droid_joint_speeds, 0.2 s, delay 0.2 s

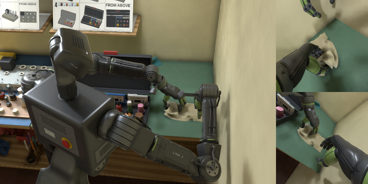R joints 33 49 -16 109 64 -83 -3, 487 -279 939, 1 0 -100, 84 54 1, 47, tips 14 16 125, 21 78 126, 4 78 126, -13 79 122, -28 81 110. L joints 78 5 -95 65 84 -41 -3, 542 -122 839, 0 -2 -100, -45 89 -2, 52, tips 15 -14 125, 21 -80 125, 4 -80 126, -13 -81 122, -27 -82 110. Torso joints 403. Base. Camera -544 -718 1953, 62 46 -63, 57 -82 -4

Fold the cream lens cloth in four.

[0.00, 0.00, 0.00, 0.00, 0.00, 0.00, 0.00, 0.51, 0.000, 0.000, 0.000, 0.000, 0.000, 0.000, 0.000, 0.000, 0.000, 0.000, 0.000, 0.000, 0.000, 0.000, 0.000, -0.03, -0.02, 0.00, -0.04, 0.00, 0.02, -0.03, 0.46, 0.000, 0.000, 0.000, 0.000, 0.000, 0.000, 0.000, 0.000, 0.000, 0.000, 0.000, 0.000, 0.000, 0.000, 0.000, 0.000, 0.000, 0.000, 0.00]
